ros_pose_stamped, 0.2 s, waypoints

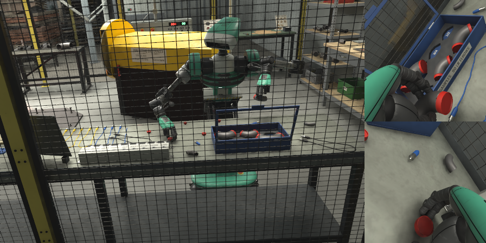R 580 -382 15, 0 0 -100, 80 60 1, 44, tips 15 17 124, 24 76 125, 6 76 125, -10 40 66, -21 39 60. L 469 171 199, 1 1 -100, -91 42 0, 25, tips 14 -30 123, 25 -69 125, 6 -71 126, -10 -43 56, -22 -42 51. Base. Camera 2184 -276 809, -92 -2 -40, 1 100 -6
right_pose: {position: {x: 0.5802, y: -0.3818, z: 0.0148}, orientation: {x: 0.448, y: 0.894, z: 0.003, w: 0.001}}
right_gripper: {position: 0.0435}
right_thumb: {thumb_x: 0.0154, thumb_y: 0.0173, thumb_z: 0.1242}
right_index: {index_x: 0.0239, index_y: 0.0760, index_z: 0.1253}
right_middle: {middle_x: 0.0061, middle_y: 0.0757, middle_z: 0.1252}
right_ring: {ring_x: -0.0098, ring_y: 0.0402, ring_z: 0.0662}
right_little: {little_x: -0.0211, little_y: 0.0394, little_z: 0.0597}
left_pose: {position: {x: 0.4687, y: 0.1712, z: 0.1991}, orientation: {x: -0.540, y: 0.842, z: 0.004, w: 0.007}}
left_gripper: {position: 0.0248}
left_thumb: {thumb_x: 0.0144, thumb_y: -0.0302, thumb_z: 0.1233}
left_index: {index_x: 0.0254, index_y: -0.0693, index_z: 0.1254}
left_middle: {middle_x: 0.0056, middle_y: -0.0707, middle_z: 0.1262}
left_ring: {ring_x: -0.0101, ring_y: -0.0432, ring_z: 0.0557}
left_little: {little_x: -0.0219, little_y: -0.0416, little_z: 0.0509}
base: {forward: 0.0000, left: 0.0000, turn_left: 0.000}

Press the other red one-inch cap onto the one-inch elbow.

right_pose: {position: {x: 0.5817, y: -0.3825, z: 0.0173}, orientation: {x: 0.448, y: 0.894, z: 0.004, w: 0.001}}
right_gripper: {position: 0.0339}
right_thumb: {thumb_x: 0.0149, thumb_y: 0.0225, thumb_z: 0.1242}
right_index: {index_x: 0.0239, index_y: 0.0710, index_z: 0.1253}
right_middle: {middle_x: 0.0061, middle_y: 0.0705, middle_z: 0.1252}
right_ring: {ring_x: -0.0099, ring_y: 0.0402, ring_z: 0.0658}
right_little: {little_x: -0.0209, little_y: 0.0394, little_z: 0.0599}
left_pose: {position: {x: 0.4716, y: 0.1614, z: 0.1986}, orientation: {x: -0.517, y: 0.854, z: 0.031, w: 0.045}}
left_gripper: {position: 0.0098}
left_thumb: {thumb_x: 0.0192, thumb_y: -0.0649, thumb_z: 0.1069}
left_index: {index_x: 0.0217, index_y: -0.0505, index_z: 0.1194}
left_middle: {middle_x: 0.0053, middle_y: -0.0515, middle_z: 0.1187}
left_ring: {ring_x: -0.0102, ring_y: -0.0434, ring_z: 0.0556}
left_little: {little_x: -0.0214, little_y: -0.0413, little_z: 0.0512}
